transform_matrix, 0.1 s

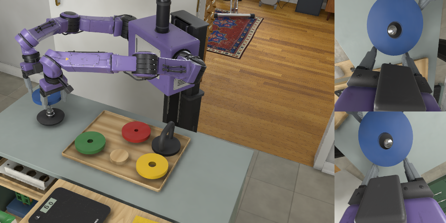R 607 -105 132, -1 26 -96, 100 6 0, 72. L 598 18 133, 1 -20 -98, -100 -7 0, 73. Base. Camera 1032 1253 1040, -51 -62 -60, -79 61 6
right matrix: -0.063 0.998 -0.013 0.607 0.962 0.064 0.264 -0.105 0.264 0.004 -0.964 0.132; gripper: 0.072
left matrix: 0.072 -0.997 0.010 0.598 -0.977 -0.073 -0.199 0.018 0.199 0.005 -0.980 0.133; gripper: 0.073
base: 0.000 0.000 0.000

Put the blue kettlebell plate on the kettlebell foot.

right matrix: -0.064 0.998 -0.021 0.602 0.954 0.067 0.291 -0.098 0.292 -0.001 -0.956 0.097; gripper: 0.070
left matrix: 0.068 -0.998 0.014 0.595 -0.972 -0.069 -0.225 0.010 0.225 0.002 -0.974 0.099; gripper: 0.069
